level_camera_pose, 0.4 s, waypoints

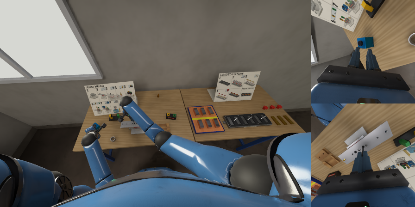R -178 725 392, 0 100 1, -93 0 36, 4. L -459 746 315, -40 71 58, 42 71 -57, 22. Base. Camera 889, 0 80 60, 100 0 0
R455681348500600501407500536004 L385686329460571558542571443022 B500500500

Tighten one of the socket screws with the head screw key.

R455682348501600500475500597000
